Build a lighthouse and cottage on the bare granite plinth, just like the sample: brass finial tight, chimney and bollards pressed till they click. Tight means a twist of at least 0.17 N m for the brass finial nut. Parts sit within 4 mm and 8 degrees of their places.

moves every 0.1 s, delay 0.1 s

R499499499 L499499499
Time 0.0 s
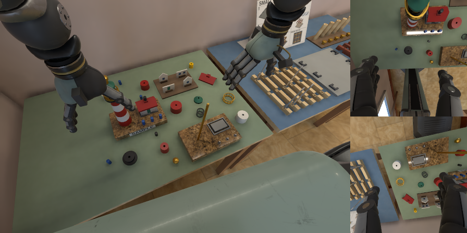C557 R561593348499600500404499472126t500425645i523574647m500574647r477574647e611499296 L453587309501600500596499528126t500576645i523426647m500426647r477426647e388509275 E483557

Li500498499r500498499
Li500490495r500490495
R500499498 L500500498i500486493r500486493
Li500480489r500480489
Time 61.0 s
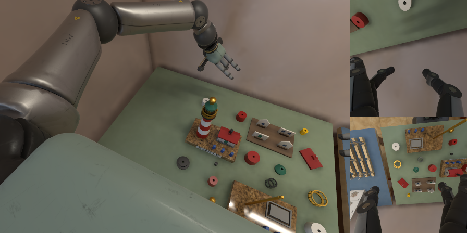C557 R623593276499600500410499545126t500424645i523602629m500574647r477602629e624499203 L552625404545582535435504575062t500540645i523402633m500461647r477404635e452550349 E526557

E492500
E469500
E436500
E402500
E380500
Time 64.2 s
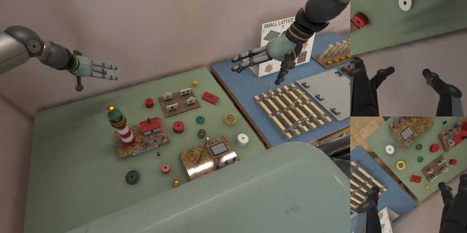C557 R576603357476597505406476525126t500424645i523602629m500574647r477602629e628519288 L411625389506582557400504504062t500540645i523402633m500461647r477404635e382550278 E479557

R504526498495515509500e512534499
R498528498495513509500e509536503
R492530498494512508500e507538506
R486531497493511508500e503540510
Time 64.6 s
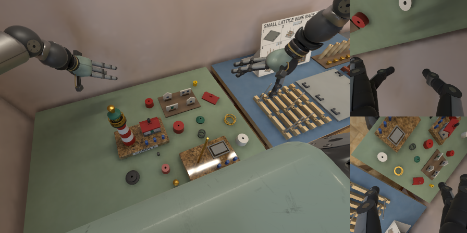C557 R575616357464593503418467546126t500424645i523602629m500574647r477602629e633534288 L411625389506582557400504504062t500540645i523402633m500461647r477404635e382550278 E479557

R480531498492509508500e502540513
R474530499492508507500e497538518
R470529499492506505500
R466528498493505504500e490536522
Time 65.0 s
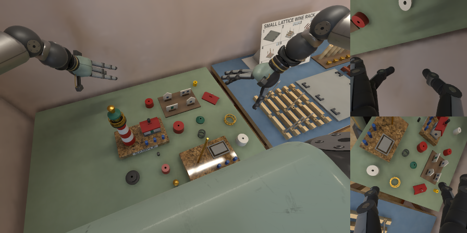C557 R565629357455589497428465560126t500424645i523602629m500574647r477602629e632550294 L411625389506582557400504504062t500540645i523402633m500461647r477404635e382551278 E479557

R463525499493503503500e486531524
R462521500493502502500e482523529
R460519500493501500500e478518533
R463517500495500498500e477512532
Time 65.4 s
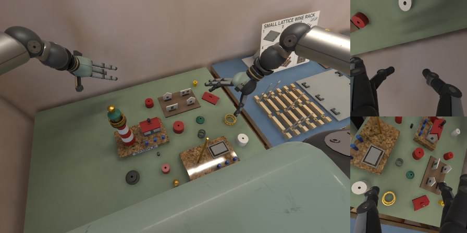C557 R549640357452587488431470566126t500424645i523602629m500574647r477602629e625560305 L411625389505582557400504504062t500540645i523402633m500461647r477404635e382550278 E479557

R465515500496499497500e476508530
R469511501497499495500e474502531
R473508503498498494500e473500529
R476506504499498493500e472496528
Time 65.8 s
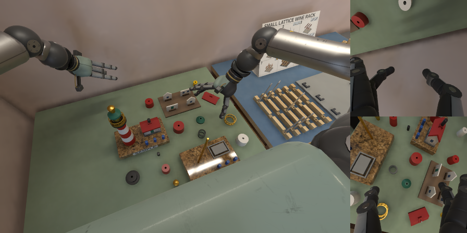C557 R535645358458589483428479566126t500424645i523602629m500574647r477603629e615561317 L411625389506582557400504504062t500540645i523402633m500461647r477404635e382550278 E479557

R481505506500499492500e472492527
R485503508502499491500e473486525
R490501509503499490500e474485522
R494498511503499490500e474483519
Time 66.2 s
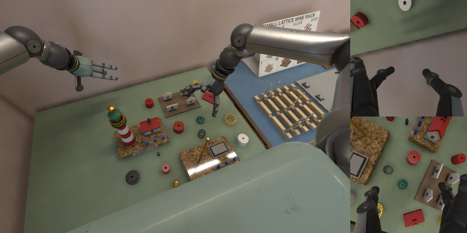C557 R529647362470594483424487564126t500424645i523603629m500574647r477603629e604556327 L411625389506582557400504504062t500540645i523402633m500461647r477404635e382550278 E479557

R497496513504500490500e475481518
R500494514505500490500e477480515
R502493514505500490500e478481513
R504492514505501491500e480482510
